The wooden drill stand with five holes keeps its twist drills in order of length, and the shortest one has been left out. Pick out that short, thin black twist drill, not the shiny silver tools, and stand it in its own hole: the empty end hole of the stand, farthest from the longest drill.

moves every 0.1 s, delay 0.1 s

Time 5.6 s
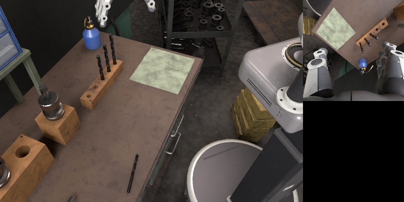C550 R478612443500600500407500463152t500408676i530590678m500590678r470590678e568517412

hold
Ri500503499r500503499
Ri500513494r500513494
Ri500520490r500520490
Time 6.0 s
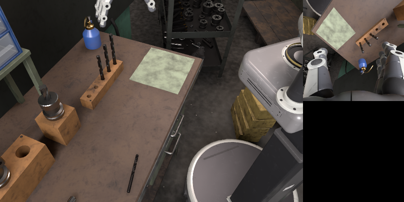C550 R478612443500600500407500463152t500408676i530592678m500590678r470592678e568517412

Ri500528483r500528483
Ri500522485r500522485
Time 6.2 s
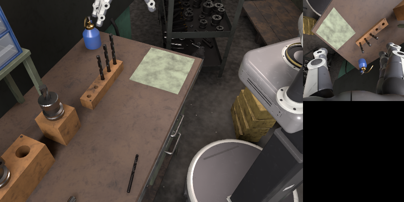C550 R478612443500600500407500463152t500408676i530605671m500590678r470605671e568517412

Ri500512491r500512491
Ri500506494r500506494
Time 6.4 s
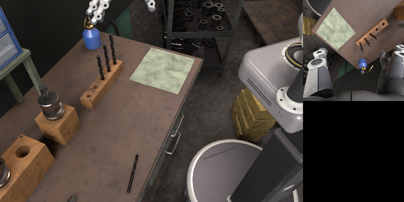C550 R478612443500600500407500463152t500407676i530620661m500590678r470620661e568517412

hold
Rt500501500m500499500
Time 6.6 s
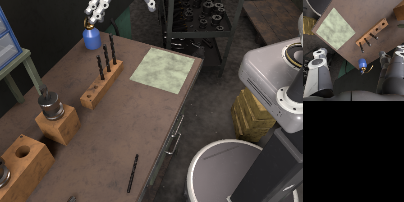C550 R478612443500600500407500463152t500407676i530621660m500590678r470621660e568517412

R501502494500499500500t500509500m500491500
R501506484500496500500t500512500m500488500
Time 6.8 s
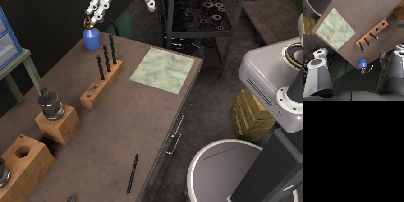C550 R478613443500600500407500463152t500408676i530619662m500589678r470619662e568517412

R502510476500491500500t500511500m500489500
R502511473500487500500t500509499m500490499
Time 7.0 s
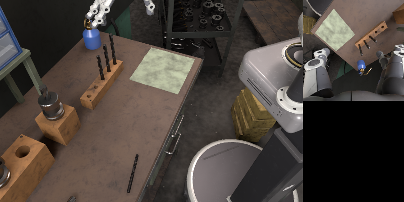C550 R478614439500600500409500459140t500417677i530619662m500580679r470619662e569516412

R502511473500484500500t500508499m500489499
R502511473500482500500t500507499m500489499
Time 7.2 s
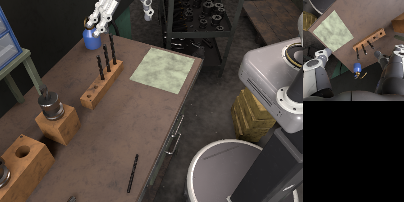C550 R479617433500600500414500449129t500422676i530619662m500574678r470619662e569516410

R503512472500481500500t500506500m500488500
R502513472500481500500t500507500m500487500
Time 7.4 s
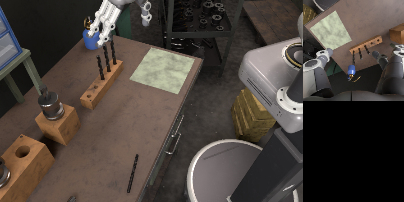C550 R479620427500600500422500437117t500426676i530619662m500567678r470619662e570515409

R502513471500481500500t500508500m500487500
R502514471499482500500t500509500m500488500
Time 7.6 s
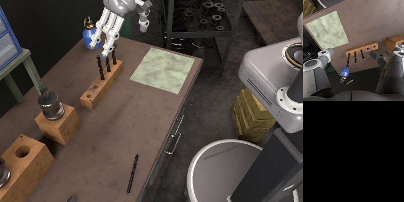C550 R480623420500600500432500427106t500429676i530619662m500559678r470619662e570515408

R503515471499482501500t500509500m500488497
R503515471500482501500t500509500m500488492
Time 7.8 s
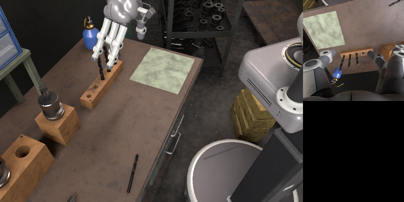C550 R480626414500600500443500418094t500434676i530619662m500552678r470619662e570515407

R503514470500482500500t500509500m500487487
R502515469500481500500t500510500m500487486
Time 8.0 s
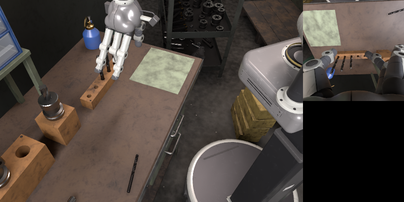C550 R481629407500600500455500411081t500439676i530619662m500543673r470619662e570515406

R501516470499481500500t500510500m500489490
R503516471499482500500t500510498m500490495
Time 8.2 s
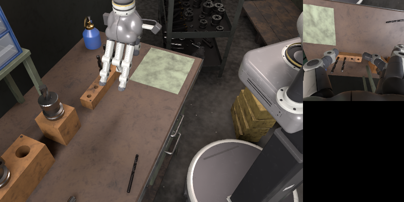C550 R481633400500600500469500405067t500444676i530619662m500534663r470619662e568516405

R503516471500482500500t500511491m500491498
R502516471500482500500t500512487m500494499
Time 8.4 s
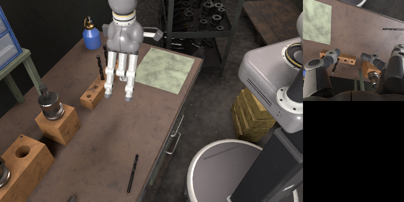C550 R482636394500600499483499402055t500450675i530619662m500529661r470619662e567517404

R502517470499482500500t500512484m500495500e492505492
R502517471499482501500t500512489m500496500
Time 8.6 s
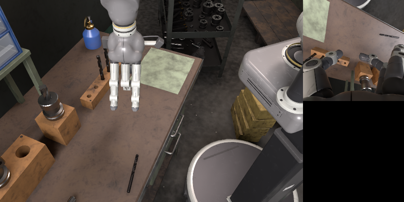C550 R482640388501600499497499400043t500459667i530619662m500525660r470619662e565518403

R503517472499481501500t500509494
R502517473500481500500t500507498m500498500
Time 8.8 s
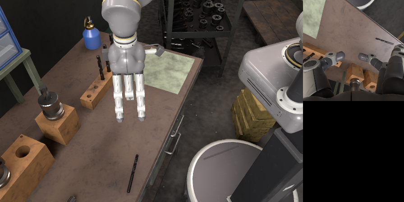C550 R483644381500600499511499401033t500466658i530619662m500522660r470619662e563519401

R502517473500482500500t500505500
R502517473499482500500t500506501
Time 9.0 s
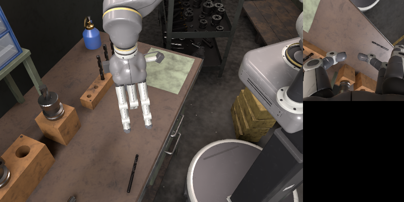C550 R483648375501600499526499403028t500470657i530619662m500521660r470619662e560521400

R503517474499482500500t500503500m500498499
R502517475499482501500t500505498i500503498m500492496r500503498
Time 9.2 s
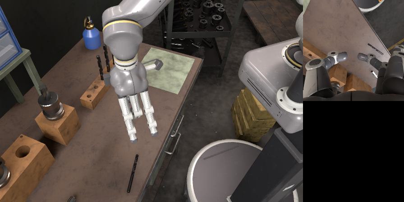C550 R484652369501600499539498408025t500472658i530619662m500521660r470619662e558523399

R502518476500482500500t500501500i500505495m500499500r500505495
R502518477500481500500t500504499i500503497m500495498r500503497
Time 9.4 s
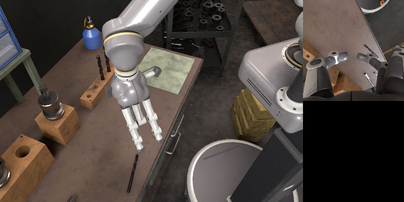C550 R484656364501600498551498414019t500474657i530620661m500517658r470620661e555525398

R501517478499481500500t500502501i500504496m500504502r500504496
R501517479499482500500
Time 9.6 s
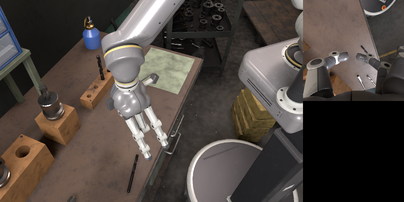C550 R485660359502600499564498423018t500475657i530622659m500517658r470622659e552528396

R502517481500482500500
R502517482500482501500
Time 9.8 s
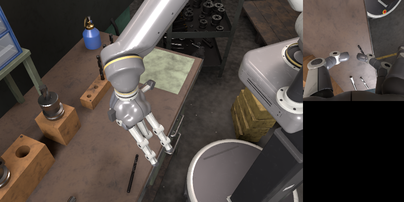C550 R485664354502600499574497433020t500476658i530624657m500519659r470624657e549531395

R501516483499482501500
R501516484499482500500
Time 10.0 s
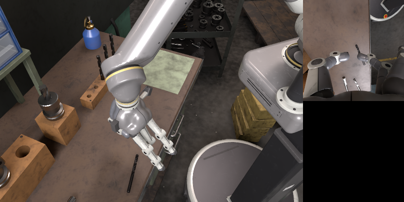C550 R485667350502600499583498444020t500476658i530625657m500520660r470624657e547533394

R501516486500482500500
R501516488500482500500e491511492
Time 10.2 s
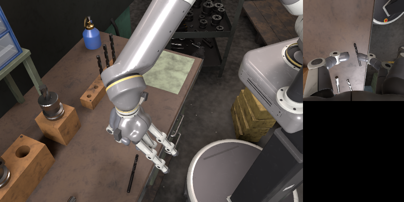C550 R485671347503600499590497456020t500477658i530625657m500520660r470625657e544536393

R501517489500483500500e491512493
R501519490500485500500e491513495
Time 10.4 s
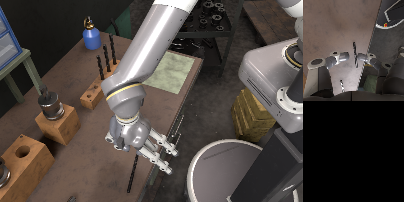C550 R485675344503600499595497469020t500477658i530625657m500520660r470625657e542539391

R501519492500489500500
R501518495
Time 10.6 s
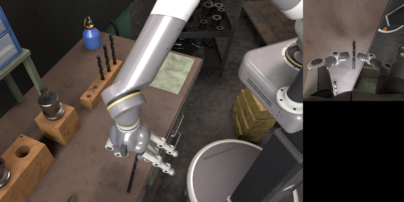C550 R486679342503600500598497480020t500477658i530625657m500520660r470625657e539542390

R501513497
R500506499499500501500
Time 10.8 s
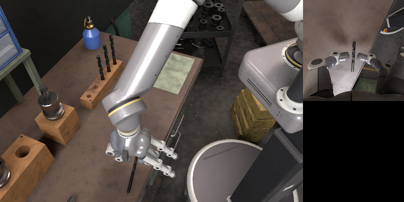C550 R486683341503600500598497482020t500477658i530625657m500520660r470625657e538545389

hold
hold
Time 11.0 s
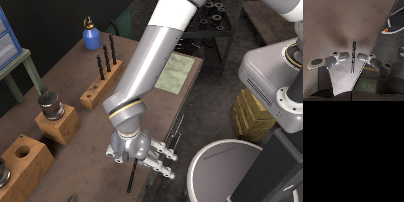C550 R486684341503600499598497482020t500477658i530625657m500520660r470625657e537546388

hold
hold
R501501500
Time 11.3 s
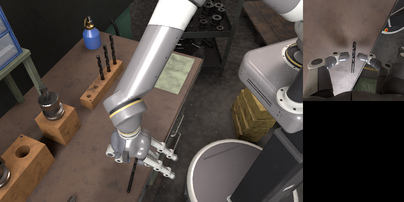C550 R486684341502600499598497482020t500477658i530625657m500520660r470625657e537546389

R501502499
R501504498
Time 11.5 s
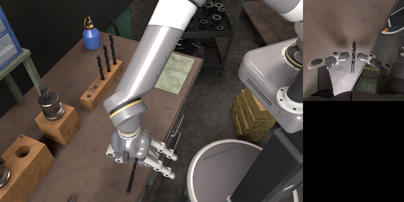C550 R486684341502600499598497482020t500477658i530625657m500520660r470625657e537546389

R501504498
R501503499
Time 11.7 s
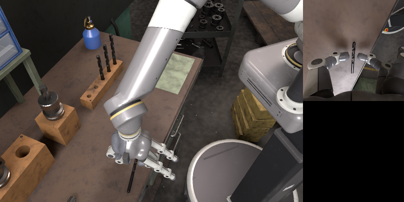C550 R486685340503600499598497482020t500477658i530625657m500520660r470625657e537546388

R501503499
R501504499
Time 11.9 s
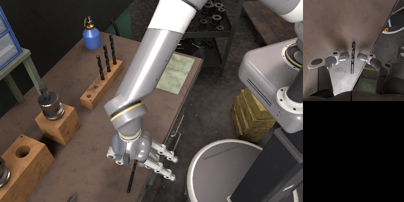C550 R486686340503600499598497482020t500477658i530625657m500520660r470625657e537547388

R500505500
R500505500
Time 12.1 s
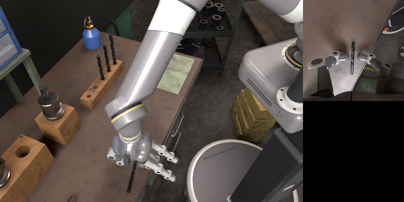C550 R486687340503600499598497482020t500477658i530625657m500520660r470625657e536547388

R500505500
R500506500
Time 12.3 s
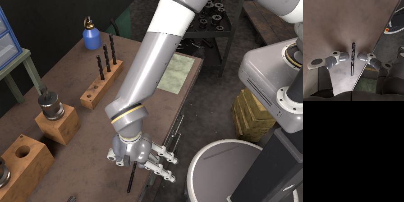C550 R486688340502600499598498482020t500477657i530625657m500520660r470625657e536548387

R500500500t500500501
R501499500
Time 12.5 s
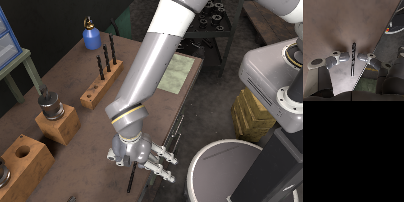C550 R486688340502600499598498482020t500477657i530625657m500520659r470625657e536548387

hold
hold
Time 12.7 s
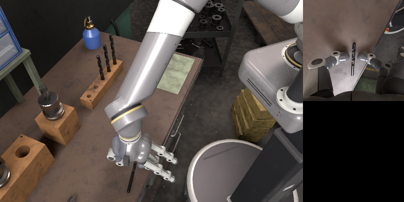C550 R486687340502600499598498482020t500477658i530625657m500521660r470625657e536548387

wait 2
Rt500501500m500499500
Rt500505500m500495500
hold
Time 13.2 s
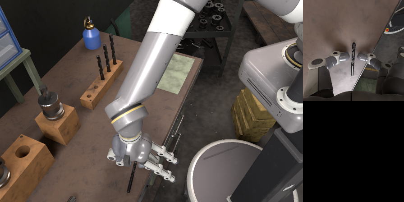C550 R486687340502600499598498482020t500477658i530625657m500521660r470625657e536548388

Rm500495500
R501500500t500503500m500495500
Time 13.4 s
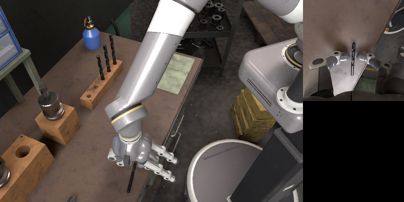C550 R486688340502600499598498482014t500480657i530625657m500517660r470625657e536548388

Rt500503500m500495500
Rt500503500m500495500
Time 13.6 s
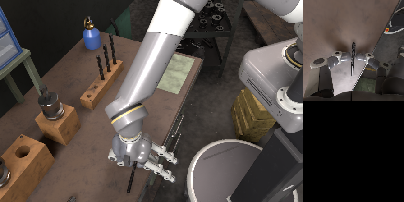C550 R486688340502600499598497482010t500482657i530625657m500515660r470625657e536548388

Rt500503500m500495500
Rt500504500m500500501
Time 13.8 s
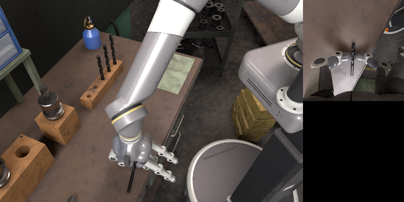C550 R486688340502600499598497482005t500483658i530625657m500512660r470625657e536548388

Rt500501499i500499501m500497498r500499501
Ri500495504m500495497r500495504
